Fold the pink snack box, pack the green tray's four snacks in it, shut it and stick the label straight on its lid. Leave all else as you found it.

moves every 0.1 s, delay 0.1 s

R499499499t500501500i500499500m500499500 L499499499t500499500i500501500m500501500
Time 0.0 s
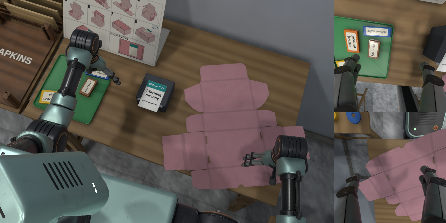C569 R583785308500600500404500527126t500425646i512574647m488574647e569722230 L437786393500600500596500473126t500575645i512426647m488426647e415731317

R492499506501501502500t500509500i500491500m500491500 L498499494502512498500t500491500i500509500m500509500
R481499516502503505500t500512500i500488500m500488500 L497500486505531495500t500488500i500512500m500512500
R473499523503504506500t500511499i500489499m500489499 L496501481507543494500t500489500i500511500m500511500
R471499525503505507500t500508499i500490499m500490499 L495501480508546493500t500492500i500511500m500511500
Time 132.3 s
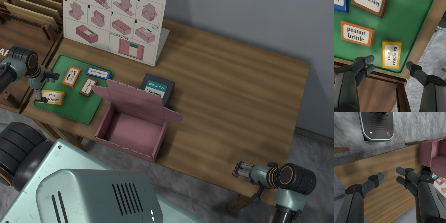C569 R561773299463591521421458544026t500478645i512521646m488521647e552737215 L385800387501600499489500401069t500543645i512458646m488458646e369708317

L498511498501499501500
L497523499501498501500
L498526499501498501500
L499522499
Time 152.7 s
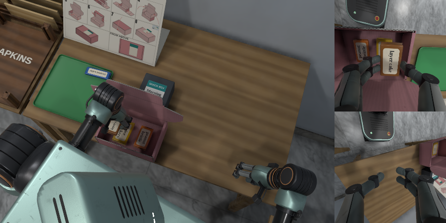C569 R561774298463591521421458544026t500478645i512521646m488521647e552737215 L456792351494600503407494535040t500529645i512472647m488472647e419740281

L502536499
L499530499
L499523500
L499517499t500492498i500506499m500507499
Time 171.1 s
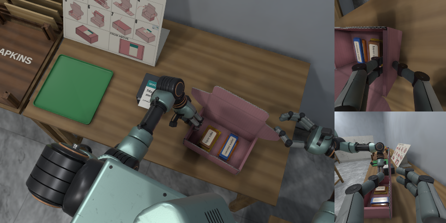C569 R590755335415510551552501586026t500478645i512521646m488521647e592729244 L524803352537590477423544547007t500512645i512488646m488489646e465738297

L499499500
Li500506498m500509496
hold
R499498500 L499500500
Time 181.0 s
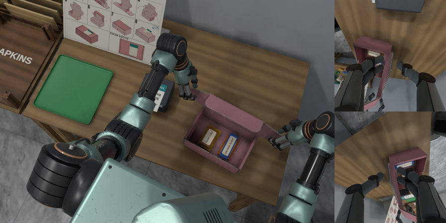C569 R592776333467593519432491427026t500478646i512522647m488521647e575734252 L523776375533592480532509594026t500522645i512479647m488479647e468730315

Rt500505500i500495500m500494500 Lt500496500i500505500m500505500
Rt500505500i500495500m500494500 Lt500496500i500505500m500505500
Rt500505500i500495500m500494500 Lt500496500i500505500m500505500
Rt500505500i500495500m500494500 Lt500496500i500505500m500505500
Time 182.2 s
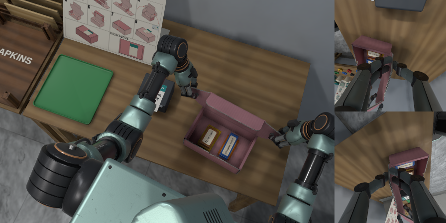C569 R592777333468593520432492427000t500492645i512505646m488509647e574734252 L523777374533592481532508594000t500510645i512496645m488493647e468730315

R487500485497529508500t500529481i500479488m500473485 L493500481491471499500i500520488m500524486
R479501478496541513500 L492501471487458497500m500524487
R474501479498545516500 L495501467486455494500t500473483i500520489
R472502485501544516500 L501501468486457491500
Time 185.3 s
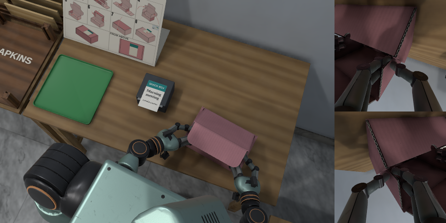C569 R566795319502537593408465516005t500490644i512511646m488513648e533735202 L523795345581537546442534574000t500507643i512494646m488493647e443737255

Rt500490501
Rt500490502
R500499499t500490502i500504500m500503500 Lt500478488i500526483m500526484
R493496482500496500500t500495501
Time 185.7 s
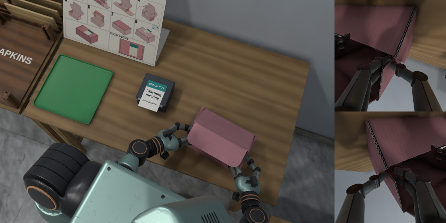C569 R566794319502537593407466516021t500480645i512517646m488517647e533735202 L523795345581537546442534574000t500507643i512495646m488493647e443737255

R486492461500492500500t500494501i500504500m500504500
R501489455499494507500t500498500i500505500m500505500
R524489462496500515500t500499500
R531490479493504522500t500492500i500511500m500511500
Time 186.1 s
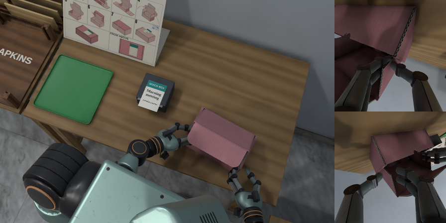C569 R567791303492539592411457511031t500475645i512522646m488522647e540730187 L523794344581537546443534574000t500507643i512495646m488493646e443737255

R524492496492507526500t500491500i500512500m500511500
R517494505492508528500t500496500i500505500m500505500
R515494507490508531500t500496500i500505500m500505500
R516493509489509534500t500489500i500511500m500512500
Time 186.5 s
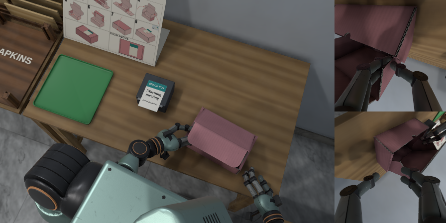C569 R575788302484545588437427526047t500468646i512531646m488531647e554731185 L523795344581537546442534574000t500507643i512495646m488493646e443737255

R519492510487510539500t500495500i500506500m500506500
R520492511486511542500t500489500i500511500m500511500
R520492513484513544500t500496500i500504500m500504499
R517492516481515543500t500489500i500512500m500511499
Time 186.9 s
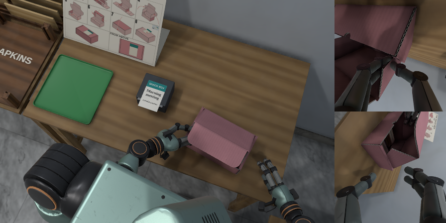C569 R582786306471548583484412545066t500458646i512541647m488541647e566732188 L523795344581537546442534574000t500507643i512495646m488493646e443737255

R514492517479515540500t500496500i500504500m500504500
R510492519477515535500t500489500i500511500m500511500 Lt500478489i500526482m500527483
R507492520476515531500t500486500i500514500m500515500
R506492522473516530500
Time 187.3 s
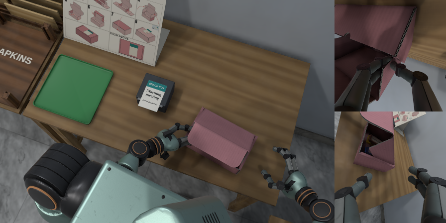C569 R588782314459554574546442567091t500445646i512553647m488553647e577734201 L523795344581537546442534574000t500507643i512495646m488493646e443737255

R505492524470516531500
R504493525469516531500
R504493527468517531500
R499494530467518531500
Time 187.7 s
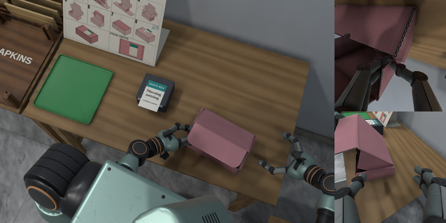C569 R590780323450561561573493568105t500439646i512560647m488561647e581736215 L523795344581537546442534574000t500507643i512495646m488493646e443737255

R492496534466519530500
R479501537468518525500
R466506539473515517500
R456511539477512511500
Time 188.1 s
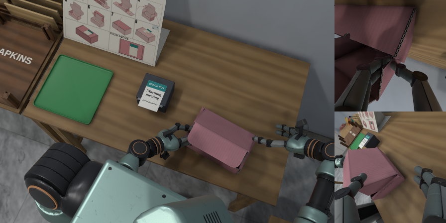C569 R582781340437564545578554532105t500438646i512560647m488561647e579735245 L523795344581537546442534574000t500507643i512495646m488493646e443737254

R454516536481510508500
R453523530487507505500
R454531520494504502500
R466526510 Lt500479490i500527482
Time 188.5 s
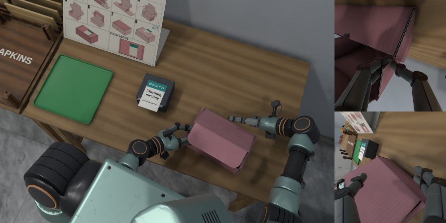C569 R565789352436566538575565513105t500438646i512560647m488561647e571732258 L523795345581537546442534574000t500507643i512495646m488493646e443737254

R484513503500500499500
hold
hold
hold
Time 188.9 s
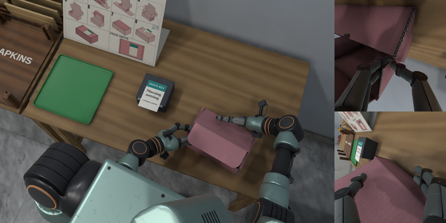C569 R558794354436567538575565513105t500438646i512560647m488561647e566731262 L523795344581537546442534574000t500508644i512495646m488493646e443737254

hold
R497500494 Lt500485493i500520488m500520489
R494502489 Lt500496498i500506497m500506497
R495502490 Lt500501500i500499500m500499500
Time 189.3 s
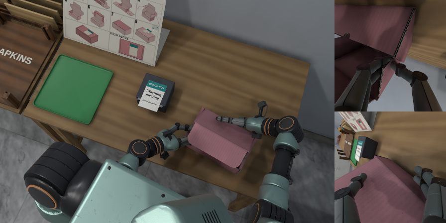C569 R557795352436567538575564513105t500438646i512560647m488561647e564733259 L523795345581537546442534574000t500508644i512494647m488492647e443737254

Lt500502500i500498500m500498500
Lt500504500i500497499m500498499
Lt500505500i500496499m500496499
Rt500499500 Lt500509501i500491500m500493500
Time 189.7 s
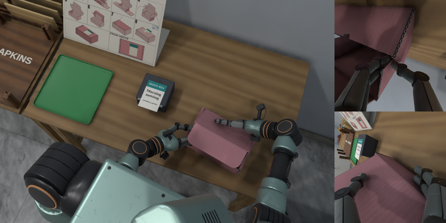C569 R557795351436567538575565513106t500438646i512560647m488561647e564733258 L523795345581537545442535574005t500512644i512491646m488489646e443737255

Lt500510502
Rt500499499 Lt500510502
L498499496t500510502i500496500m500497500
L487496481500504500500t500510502
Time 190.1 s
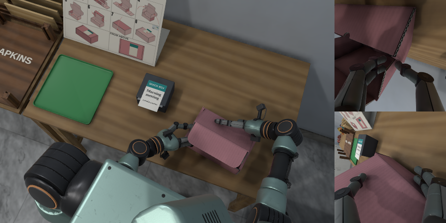C569 R557795351436567538575565512107t500437645i512560647m488561647e564733258 L523794344581537545443535574021t500520645i512483647m488483647e443737254

L473492468499508500500
Rt500501500 L460487478495507498500t500499500
L454484495489504496500t500496499i500498500m500498500
Rt500501501 L465481506479501493500t500495499
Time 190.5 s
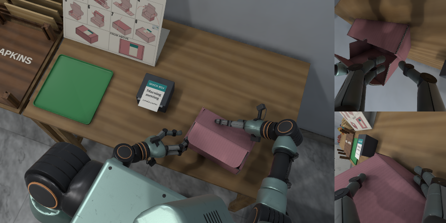C569 R557795351436567538575565513107t500437645i512560647m488561647e564733258 L511791336585538537449539577027t500526646i512481646m488481647e431734250

Rt500501501 L481480508470500491500t500498500i500497500m500497500
L492478507465500490500t500501500i500497500m500497500
L496476505461500489500t500501500
L499475503458500490500
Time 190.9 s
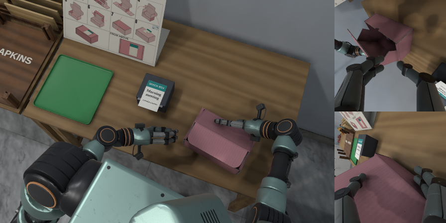C569 R557795351436567538575565513107t500437645i512560647m488561647e564733258 L503783339590540518457575551028t500524646i512478646m488478647e415731261

L503476501457500492500i500499500
Rt500502500 L513477498458500496500
L525479494460501501500
L537480490460502505500
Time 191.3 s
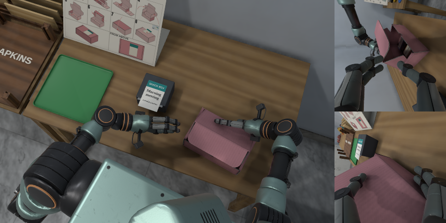C569 R557795351436567538575565513106t500438645i512560647m488561647e564733258 L506773338593536495463593497029t500524646i512477647m488477647e412732274

L543482487461502509500
L548485484464502510500
L551493481472502510500
L552502478480501508500
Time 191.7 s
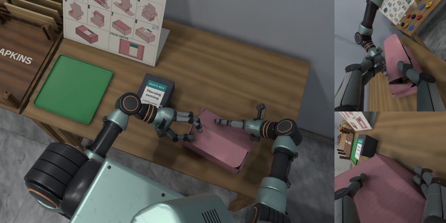C569 R557795351436567538575565512106t500438645i512560647m488561647e564733258 L524767332588539472452574453030t500524646i512477647m488477647e432739278

L551510477487500506500
Rt500501501 L540512481493500503500
L520506489
L504501497500500501500
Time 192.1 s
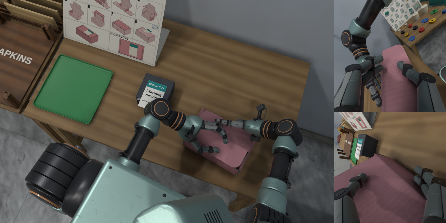C569 R557795351436567538575565512106t500438646i512560647m488561647e564733258 L543771324585540465447561441029t500524645i512477647m488477647e457741274

hold
hold
R497499498499499500500t500501500 L499502501498500501500
R496498497 L499504502
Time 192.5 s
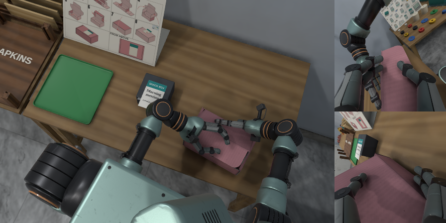C569 R557795351436567538575565512106t500438646i512560647m488561647e564733258 L543771324584541465446561441029t500524645i512477647m488477647e458741273

L499507500509500495500t500501500
R498499498 L498509497523501487500
Rt500500499 L497510496531501483500
Rt500499499 L498511497534501482500
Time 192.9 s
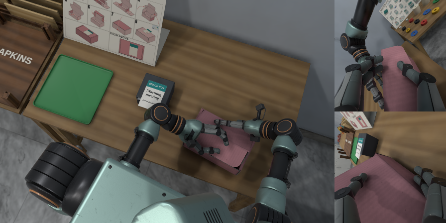C569 R556795350436567537575565512105t500439646i512560647m488561647e563733258 L543774324588537471453576455029t500523645i512477647m488477647e456741271

Rm500499500 L500511499534501482500
L501511501534502481500
R499500499t500499500 L501511503533502482500t500502501
R499500498501499500500t500499500 L501511502531501483500t500503501
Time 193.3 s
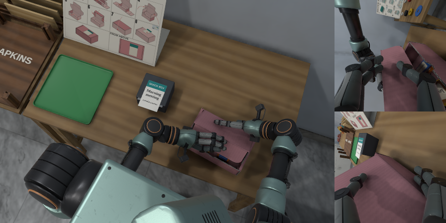C569 R556795350436567537575565513106t500439645i512560647m488562646e563733258 L543778324596522483477597498028t500522645i512477647m488477647e452740267

R498502497503496498500t500499500m500498500 L499513498527501487500
R496505496505494497500 L497513494521501493500t500505501
R496507495506494497500t500499500 L497510492515501498500
R496507495506494497500m500501500 L497506491510501501500t500505501
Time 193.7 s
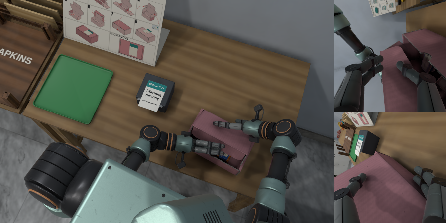C569 R555796350435567537576562520106t500437645i512560647m488560646e563733258 L543784323599511487493594532029t500523645i512477647m488477647e451741268

R497507496506493496500 L497503492506501501500
R498507497507493495500 L496501493504500500500
R498507497506492494500t500502501 L495499491t500501501
R497509497505492492500t500504501 L494496490t500500501
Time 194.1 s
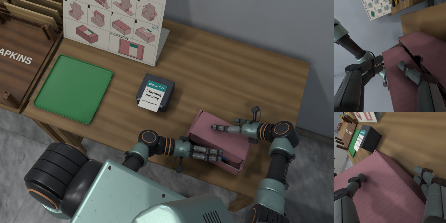C569 R554798349435567537576556533110t500434645i512560647m488561646e563733258 L541786319598513488493591540033t500527646i512477647m488477647e450740264

R497509497505492492500 L491493488t500499500
R498510498506492492500t500506502 L486491489
R499509500506493492500t500506502 L478491492t500498499
R499507501505493493500 L470490497
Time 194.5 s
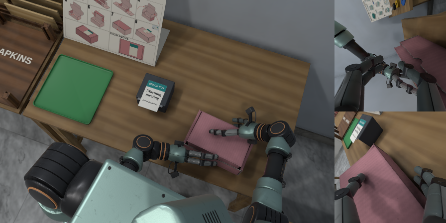C569 R553801349438570535577546545109t500435645i512560647m488561646e562733259 L535783315598513488492591540031t500526646i512477647m488477647e444739259

R500506501505493494500t500507501 L462490504
R502505501506493495500 L460490510t500499500
Rt500506501 L474494508
R503502500t500506501 L491497502
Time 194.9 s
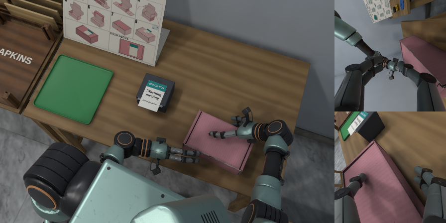C569 R553803350439571534575539553107t500437645i512560647m488561646e562732261 L521780318598513488493591540030t500525646i512477647m488477647e433737261

L500499499
Rt500507501
hold
Rt500508501
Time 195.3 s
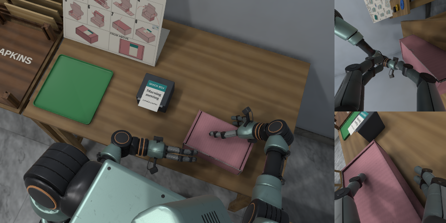C569 R553803350439571534575539554108t500436645i512560647m488561646e562732261 L520779318598513488493591540030t500524646i512477647m488477647e431737261

hold
Rt500508501 L501500500
R502502499501500498500
hold
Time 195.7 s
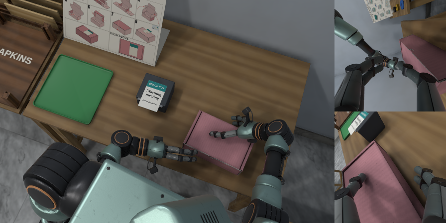C569 R553803350439571534575539554107t500437645i512560647m488561646e562732261 L520780318598513488493591540030t500524646i512477647m488477647e431737261

Rt500508501
Rt500509502
R503489499 L489500503497499499500
R506466499502499499500 L468502511491496499500
R512453493508496502500t500505500i500496500m500494500 L452503518486493499500t500497499i500502499m500502499
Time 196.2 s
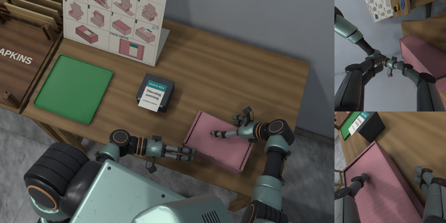C569 R555797350439571534575538554100t500444647i512560647m488561646e561733259 L515780321599512490492594534030t500524646i512477647m488477647e426736264

R519456480518491506500t500500499 L447503519485492498500t500487496i500510497m500510497
R527465468526487510500i500496500m500494500 L448505521485492498500t500496499i500502499m500503499
R534473463532485512500t500499499i500496500m500494500 L452506525486491498500t500487495i500510497m500510497
R537477461534483514500t500501500i500496500m500494501 L456507531487490498500t500504502i500498502m500498502
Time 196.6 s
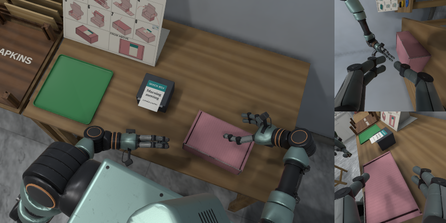C569 R562782341428555543563527573095t500444646i512556647m488555646e567737249 L495782330600509497492599514017t500517643i512482645m488483645e414732269

R537478462534483514500t500502500i500496500m500494500 L462509536489490499500t500496499i500503500m500503500
R530482471527488511500t500503500i500495500m500495500 L465511541491489499500t500507503i500496502m500496502
R515490485515494506500t500503500i500495500m500495500 L467513543492489499500m500497501
R503496496t500503500i500495500m500495500 L469513544492489498500
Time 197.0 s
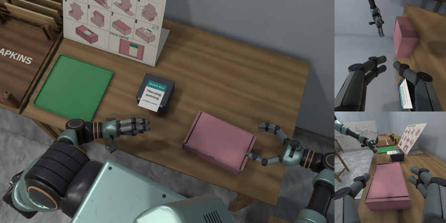C569 R575774327413523543545500590085t500447646i512551647m488548647e583734240 L477787349599508513493600496018t500518645i512482646m488483646e409730282

Rt500503500i500495500m500495500 L470513544492488498500
R500499499t500504500i500495500m500495500 L477509533494491499500
Rt500504500i500495500m500495500 L489504516497495500500
Rt500504500i500495500m500495500
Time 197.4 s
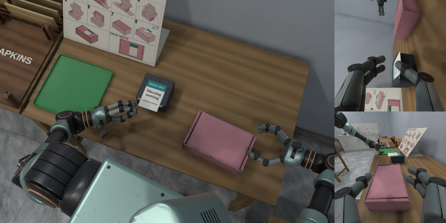C569 R575774327413523543544500590077t500450646i512546647m488543647e584734240 L468791363597507523496599487021t500520645i512481646m488481646e412731292

Rt500504500i500495500m500495500
Rt500504500i500495500m500495500
Rt500504500i500495500m500495500
Rt500504500i500495500m500495500
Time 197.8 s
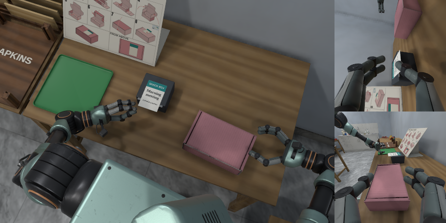C569 R575774327413523543544500590067t500455646i512540647m488537647e584734240 L468791363597508524496599487021t500520645i512481646m488481647e412731292

Rt500505500i500495500m500495500
Rt500505500i500495500m500495500
Rt500505500i500495500m500495500
Rt500505500i500495500m500495500 B500496500
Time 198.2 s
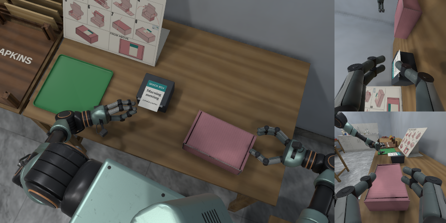C569 R575774327413523543544500590055t500461646i512534647m488531647e584734240 L468791363597508524495599487021t500520645i512481646m488481647e412731292

Rt500505500i500495500m500495500 B499485500
Rt500505500i500495500m500495500 B499474501
Rt500505500i500495500m500495500 L504497497 B499472501
Rt500505500i500495500m500495500 B500482500
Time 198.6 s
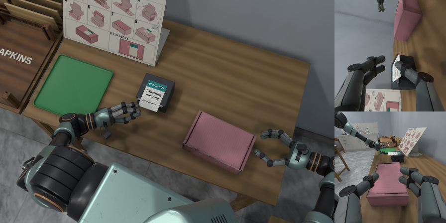C569 R580774324413523543544500590044t500466646i512529647m488526647e588734238 L473792360597507525496599487021t500520645i512481646m488481647e417731289

Rt500505500i500495500m500495500
Rt500506500i500495500m500495500
Rt500506500i500495500m500495500
Rt500506500i500495500m500495500
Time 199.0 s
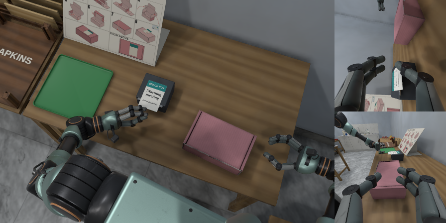C569 R583774323413523543544500590030t500474646i512522647m488519647e592734236 L476791359597508525496599486021t500520645i512481646m488481647e421731287

Rt500506500i500495500m500495500
Rt500506500i500495500m500495500
Rt500506500i500495500m500495500
Rt500506500i500495500m500495500
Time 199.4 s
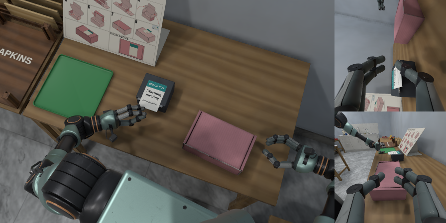C569 R584774322413523543544500590019t500480646i512517647m488514647e592734236 L477791358597508525495599487021t500520645i512481646m488481647e421731287

Rt500506500i500495500
Rt500506500i500495500
Rt500503499i500497499m500497499
R501501498t500501500i500499500m500499500 L501500498
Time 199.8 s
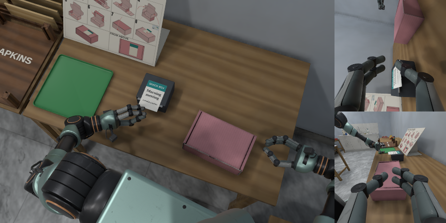C569 R584774323413523543544500590007t500487646i512511647m488510647e592734236 L477791358597508525496599487021t500520645i512481646m488481647e421731287

R501506498t500501500i500499500e500506501 L501505499e500507500
R500514499m500501500e500515500 L500514499e500515500
R499520499e500521500 L500520500e500521500
R500519500e500521500 L500519500e499521500
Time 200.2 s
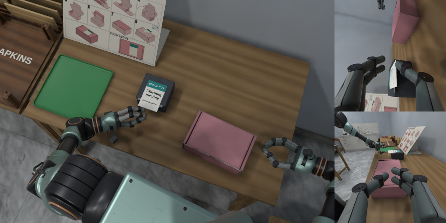C569 R584779322413523543544500590005t500488646i512510647m488510646e592737236 L477796358597508525495599487021t500520645i512481646m488481647e421734287

R500514499e500517500 L500514499e499516499
R500506499e500508500 L500507498e499508500
R500501498
hold
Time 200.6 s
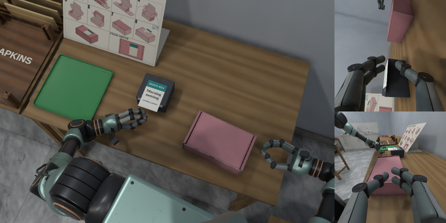C569 R584784323413523543544500590005t500489646i512510647m488510646e592744235 L477801358597508525495599487021t500520645i512481646m488481647e421741287

L500499499
hold
L500499501
L501499507
L503498513
